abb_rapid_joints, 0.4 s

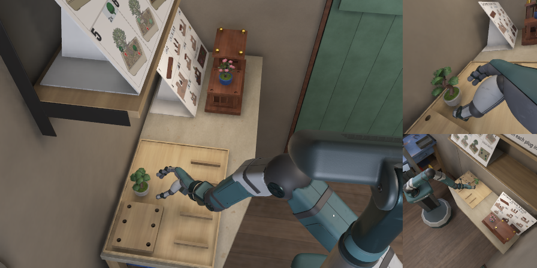R joints -70 54 101 -40 69, 257 663 930, -32 78 -53, 93 37 -1, 68, tips 15 5 125, 21 88 125, 4 88 125. Torso joints 684. Base. Camera -313 298 2010, 59 22 -77, 35 -94 0
MoveAbsJ [-70.4,54.0,101.3,-39.9,69.5], vmax, fine, tool0;
g_MoveTo 68.3;
Set_thumb [15.0,5.1,124.6];
Set_index [21.1,88.4,125.3];
Set_middle [3.9,88.5,125.2];
Set_torso [683.7];
Set_base [0.0,0.0,0.0];

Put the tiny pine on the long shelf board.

MoveAbsJ [-70.4,59.1,94.0,-38.4,69.4], vmax, fine, tool0;
g_MoveTo 68.4;
Set_thumb [14.8,5.2,124.6];
Set_index [21.2,88.6,125.3];
Set_middle [4.0,88.6,125.3];
Set_base [-0.1,0.0,0.0];
